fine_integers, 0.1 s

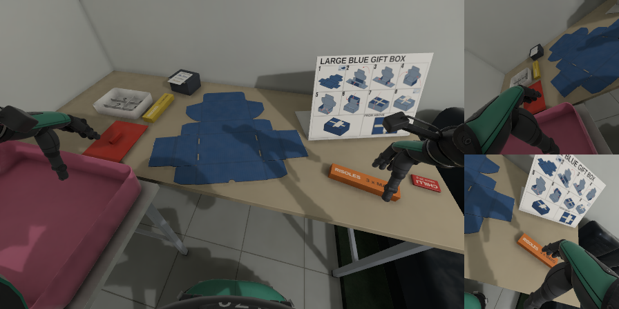R 381 -339 955, -18 8 -98, 91 -36 -19, 96, tips 15 -12 123, 21 106 124, 4 106 125, -13 107 122, -28 104 102. L 370 370 1016, 0 0 -100, -100 0 0, 96, tips 15 12 123, 21 -106 124, 4 -106 125, -13 -107 122, -28 -104 102. Base. Head 3 45. Camera 119 5 1331, 65 4 -76, 6 -100 -1
38097,-33916,95534,-24615,-16672,1592,9600,1504,-1212,12304,2109,10572,12421,396,10640,12529,-1254,10680,12159,-2816,10445,10217,36957,36983,101614,22189,-22209,0,9600,1503,1199,12308,2111,-10567,12423,401,-10621,12530,-1256,-10690,12154,-2816,-10437,10222,0,0,0,608,7789

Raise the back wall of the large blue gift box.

37294,-34355,95413,-24770,-16133,1877,9600,1492,-1200,12307,2112,10562,12425,393,10631,12533,-1256,10666,12164,-2816,10434,10224,36964,36988,101605,22189,-22208,-5,9600,1503,1199,12309,2111,-10567,12423,401,-10621,12530,-1256,-10690,12154,-2817,-10437,10222,3,1,0,613,7788
